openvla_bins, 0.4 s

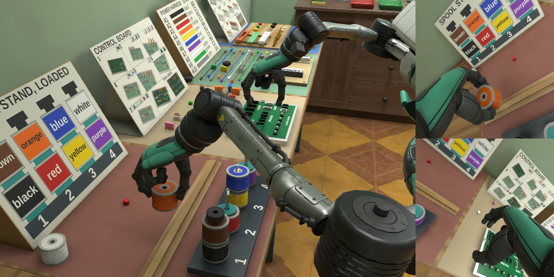R 149 -101 1175, 0 88 47, -95 -14 28, 61, tips 15 9 124, 23 85 125, 6 84 125, -10 40 66, -21 39 60. L -82 101 857, -2 89 46, 96 14 -24, 45, tips 15 -17 124, 24 -76 125, 6 -76 125, -10 -41 57, -22 -41 52. Base. Camera 1436, 0 -88 -47

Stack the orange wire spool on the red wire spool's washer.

128 128 128 128 128 128 161 128 128 128 128 128 128 128 128 128 128 128 128 128 128 128 193 102 142 128 128 128 79 128 128 128 128 128 128 128 128 128 128 127 127 128 127 127 128 128 128
